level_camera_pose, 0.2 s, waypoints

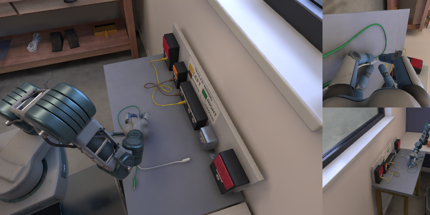R -100 727 403, -4 63 78, 68 -55 48, 26, tips 0 -23 158, 22 0 157, 0 22 157, -22 0 157. Base. Camera 1556, 0 84 54, 100 0 0
R475682351496563578568445548026t500500500i500500500m500500500r500500500 B500500500

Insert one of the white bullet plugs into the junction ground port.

R475682351496563578568445548031t500498500i503500501m500503501r497500500
